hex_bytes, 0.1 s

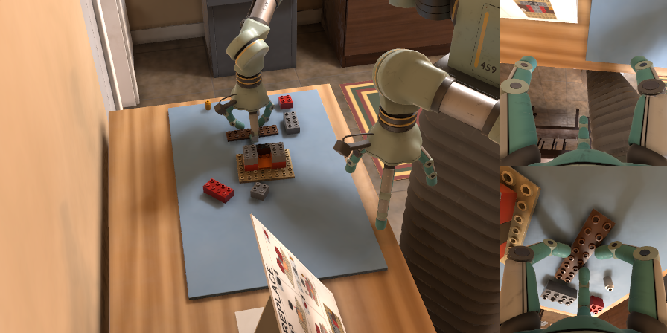R -40 1053 1287, 0 100 0, -17 0 99, 38, tips 0 -29 133, 22 14 132, -22 14 132. L 206 821 835, 0 100 0, -69 0 72, 142, tips 0 82 147, 71 -41 147, -71 -41 147. Base. Camera 1066, -3 67 74, 100 4 0

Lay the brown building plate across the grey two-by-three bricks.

7FC7F27B7800800800D72800800800800800800800800800800800800800800800000800800800800800800800800800800800800
